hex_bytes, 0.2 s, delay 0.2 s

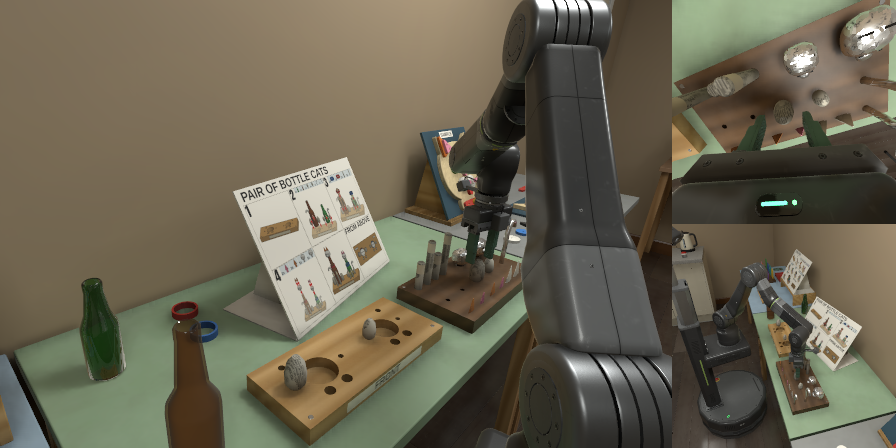R 351 389 871, 0 100 0, 85 0 52, 52. Base. Camera 483, 2 35 94, 100 -5 0

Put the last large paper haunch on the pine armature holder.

7FE7FD88D80B7F77FE866800800800
